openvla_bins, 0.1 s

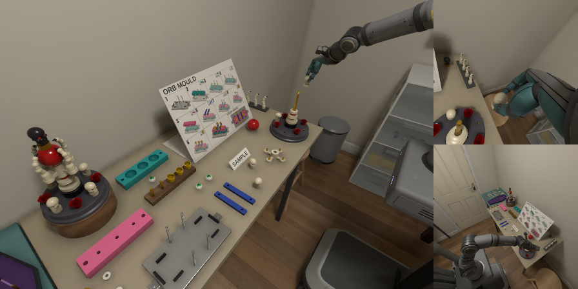R 381 -277 909, -32 71 63, 10 -64 77, 11, tips 12 22 104, 13 55 105, 6 37 53. Base. Camera 1400, 0 -77 -64

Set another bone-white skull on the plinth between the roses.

128 139 137 128 128 128 0 129 129 128 128 128 128 128 128 128 128 128 128
